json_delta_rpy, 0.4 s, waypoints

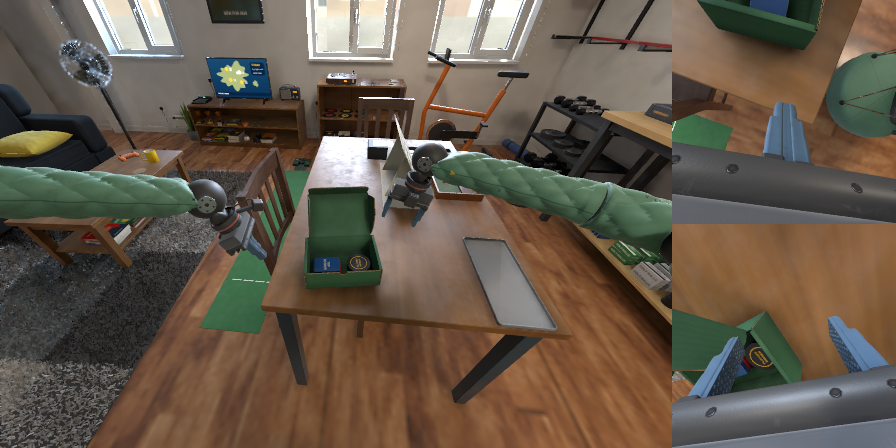R 752 -203 151, 5 20 -98, -25 -95 -21, 88. L 609 205 136, 2 -42 -91, -100 -6 0, 0. Base. Head 0 40. Camera 146 0 643, 76 0 -65, 0 -100 0

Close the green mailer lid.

{"right": {"position": {"x": 100.0, "y": 1.2, "z": 7.2}, "rotation": {"roll": 0.5, "pitch": 0.5, "yaw": 14.5}, "grip": 0.77}, "left": {"position": {"x": 0.7, "y": 0.2, "z": -0.8}}}
